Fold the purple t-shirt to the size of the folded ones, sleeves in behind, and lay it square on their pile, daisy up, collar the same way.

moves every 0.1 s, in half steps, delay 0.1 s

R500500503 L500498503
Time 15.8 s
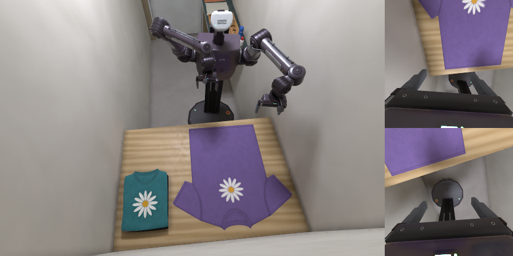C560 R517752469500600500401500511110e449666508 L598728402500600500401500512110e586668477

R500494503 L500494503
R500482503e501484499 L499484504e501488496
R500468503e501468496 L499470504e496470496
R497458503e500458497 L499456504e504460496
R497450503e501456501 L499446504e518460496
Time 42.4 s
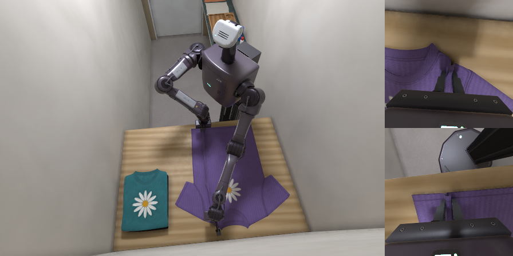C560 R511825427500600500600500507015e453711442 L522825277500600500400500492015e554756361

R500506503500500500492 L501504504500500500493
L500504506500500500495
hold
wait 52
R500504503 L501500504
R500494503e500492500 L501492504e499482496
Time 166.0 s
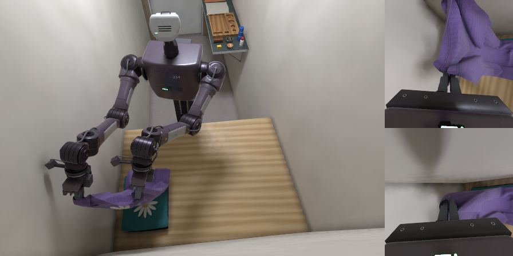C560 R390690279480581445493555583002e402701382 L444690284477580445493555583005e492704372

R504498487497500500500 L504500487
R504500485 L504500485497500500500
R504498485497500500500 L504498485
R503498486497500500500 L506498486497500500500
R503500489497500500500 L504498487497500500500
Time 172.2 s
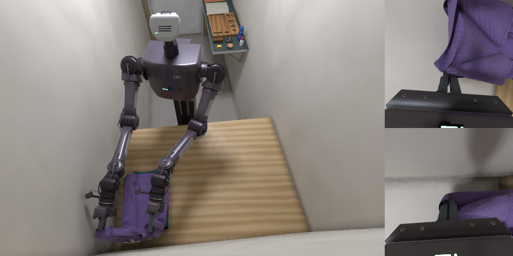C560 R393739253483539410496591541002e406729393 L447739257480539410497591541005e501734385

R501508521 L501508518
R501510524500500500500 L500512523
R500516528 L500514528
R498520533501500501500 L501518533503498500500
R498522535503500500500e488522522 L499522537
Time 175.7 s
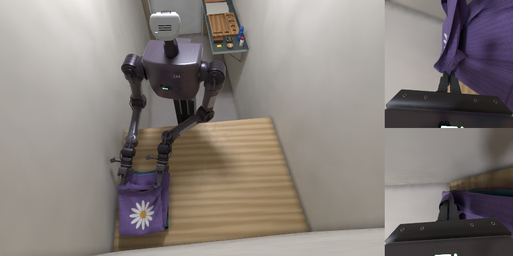C560 R389789312483542411496590543002e403759452 L442789316485543411496590544005e514758424

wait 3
R503498500 L503498500
hold
R503498500
hold
hold
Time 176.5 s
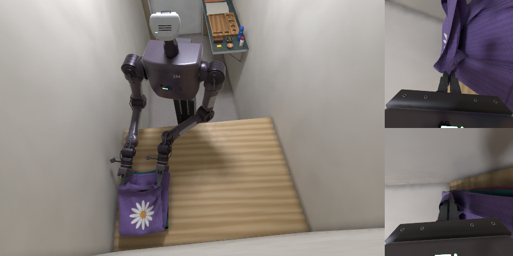C560 R389789312483542411496590543002e403759451 L442789316485543411496590544005e514758424

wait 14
L503500503
R503502506 L503502506
R501506510 L501506510
R501512516 L501512516497498500500
R500516520 L503518520
R500520523497500500500e493500515 L501522521
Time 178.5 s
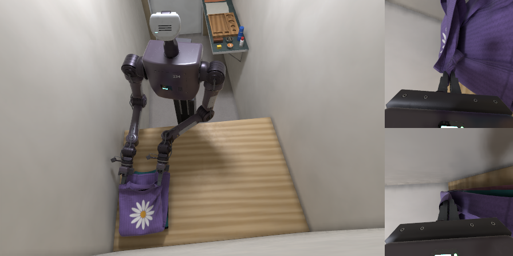C560 R389792315483542411496590543002e403759454 L442792319486542410496590543005e514758426

R502522523 L500522523499500499500
R502522523 L500522523
R501522521497500500500 L502522523497500500500
R500522523 L502520523
R501522524 L501522524497498500500
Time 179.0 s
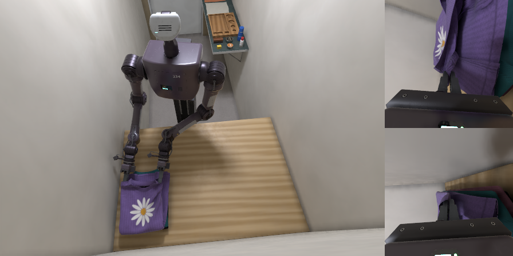C560 R388799320483540410497591541002e402759459 L442798325486541410497591541005e514759429

R501520521 L500522523
R501520521497500500500 L501520521
R503514517 L501514516
R503508511 L503508511
L501504507
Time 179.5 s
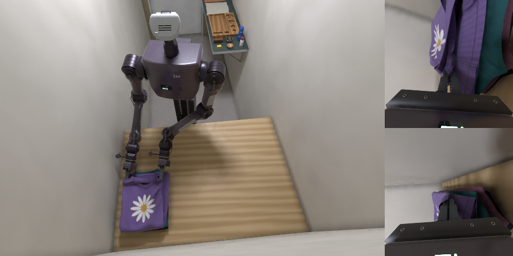C560 R388803325483539410497592540002e403759462 L442803329487540409496591541005e513759431

L503502503499500499500
R501498501 L501498501
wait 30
R501498501500500500528 L501498501500500500525
hold
hold
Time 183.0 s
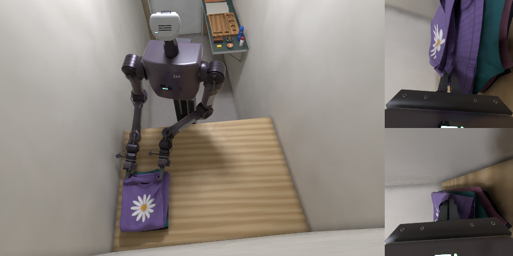C560 R388804325483539410497591540002e403759462 L442804329487540409497591540005e513759431

hold
hold
hold
hold
hold
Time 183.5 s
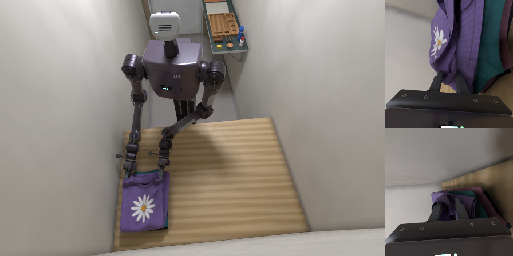C560 R388804325483539410497591540030e403759462 L442804329487539409497592540030e513759431

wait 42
R503498503 L503498503
R501498507 L503498506499500501500
R501496513497500500500 L501498513
R501494518 L501498518497500500500
R501494524497500500500 L501496524496500499500
R500494531496500501500 L502494531
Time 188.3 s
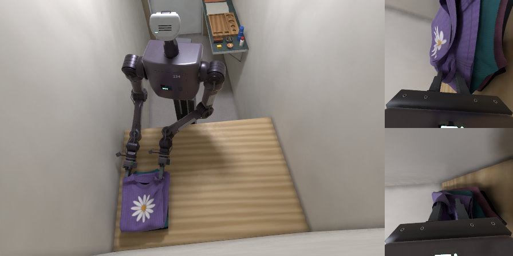C560 R388803329483538409497592539030e403758466 L442803333487537408497592538030e513759433

R500492534 L499492537497500500500
R501490535 L498488535
R501488535499500499500 L500490534
R500488534 L500488534
R500488534e490488530 L501488535501500501500
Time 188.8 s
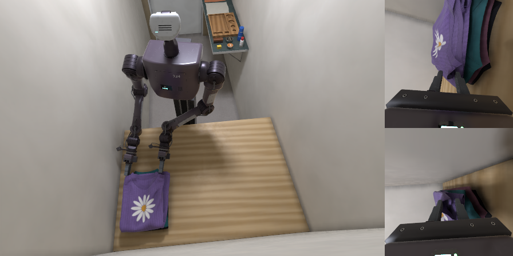C560 R387801338484536408497593537030e402756475 L441801343487537408497593537030e515760439

R500488534501500501500 L502488534
R501488535504500501500 L501488535503500500500
R501486535506500500500 L501486533506500500500
R501484533506500500500 L501484533507500502500
R502484531507500502500 L501484533507500502500
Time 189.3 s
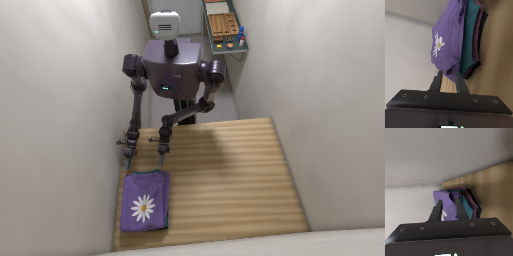C560 R387797347483540410497591541030e401752484 L441797352486540409496591541030e517759445

R502484531507500502500 L502484531507500502500
R501486527507500502500 L501486527506500500500
R501488521506500500500 L501490521506500500500
R501490516503500500500 L501492516
R501494510503500500500 L501494510
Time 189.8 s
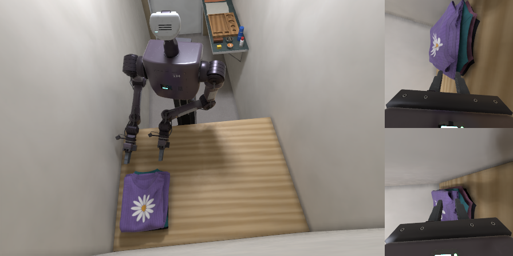C560 R387794354483545412496589546030e400749490 L440794358486545412496589546030e518759449

hold
R503498503 L501498501
L501498501
hold
R501496501 L504498501501500501500
R501490501501500501500 L506496500503500500500
R504484501504500501500 L510494499503500500500
